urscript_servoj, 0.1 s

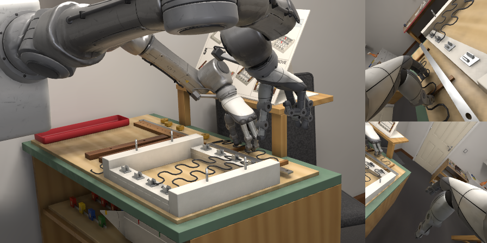R joints 54 103 -60 122 -108 48 -133, 505 -396 235, 0 0 -100, 100 -1 0, 104, tips 9 -10 133, 26 112 135, 7 113 135, -11 43 72. L joints 84 20 -140 39 22 46 64, 774 41 37, 15 0 -99, 3 100 0, 54, tips 13 -15 134, 25 -85 135, 7 -85 135, -11 -44 68. Torso joints 751. Base. Camera -353 -1279 592, 55 79 -26, 81 -58 -5
servoj([0.9425, 1.7957, -1.0415, 2.1220, -1.8801, 0.8349, -2.3252]) # right
rq_move(0) # right
set_thumb([0.009, -0.010, 0.133]) # right
set_index([0.026, 0.112, 0.135]) # right
set_middle([0.007, 0.113, 0.135]) # right
set_ring([-0.011, 0.043, 0.072]) # right
servoj([1.4702, 0.3422, -2.4504, 0.6778, 0.3883, 0.7998, 1.1089]) # left
rq_move(123) # left
set_thumb([0.013, -0.015, 0.134]) # left
set_index([0.025, -0.085, 0.135]) # left
set_middle([0.007, -0.085, 0.135]) # left
set_ring([-0.011, -0.044, 0.068]) # left
set_torso([0.751])
set_base([0.000, 0.000, 0.0000])

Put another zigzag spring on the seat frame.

servoj([0.9422, 1.7966, -1.0416, 2.1230, -1.8805, 0.8344, -2.3245]) # right
servoj([1.5078, 0.3705, -2.4361, 0.7408, 0.3728, 0.7802, 1.1161]) # left
rq_move(160) # left
set_thumb([0.013, -0.025, 0.133]) # left
set_index([0.025, -0.080, 0.135]) # left
set_middle([0.007, -0.080, 0.134]) # left
set_ring([-0.011, -0.044, 0.065]) # left
set_base([0.000, 0.000, 0.0001])
